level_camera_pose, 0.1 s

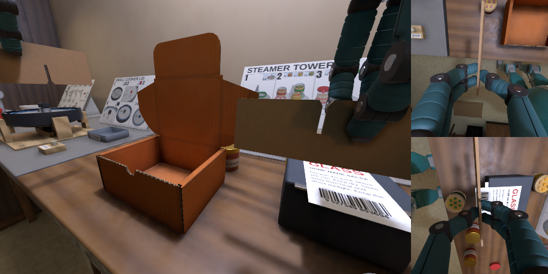R 126 22 117, 3 100 5, 48 -6 88, 0, tips 0 -8 144, 12 7 146, -12 7 146. L -274 -65 234, -2 99 12, 87 8 -49, 0, tips 0 6 145, 12 -7 146, -12 -8 146. Base. Head 29 17. Camera 183, 0 30 96, 100 0 0
R531505279503600505548494588000t500500500i500500500m500500500 L432484309498599512587508451000t500500500i500500500m500500500 B500500500 E500500

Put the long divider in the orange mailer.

Rt500515492i500488494m500488494 L432484308498599512587507451001t500478487i500520489m500519490 B496531500
